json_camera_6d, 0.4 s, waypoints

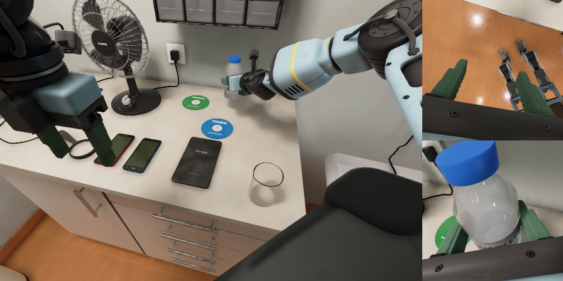R 80 -236 758, -34 -36 87, 93 -24 27, 62. L -194 19 301, -1 73 68, 98 15 -14, 70. Camera 472, 0 -73 -69
{"right": {"position": [0.080, -0.236, 0.758], "rotation": [-0.111, -0.903, -0.415, 0.934, -0.237, 0.266], "gripper": 0.062}, "left": {"position": [-0.194, 0.019, 0.301], "rotation": [0.203, -0.668, 0.716, 0.979, 0.147, -0.140], "gripper": 0.070}}

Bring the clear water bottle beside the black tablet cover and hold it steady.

{"right": {"position": [0.067, -0.218, 0.736], "rotation": [-0.137, -0.897, -0.421, 0.903, -0.288, 0.320], "gripper": 0.055}, "left": {"position": [-0.189, 0.018, 0.305], "rotation": [0.211, -0.667, 0.715, 0.977, 0.153, -0.146], "gripper": 0.070}}
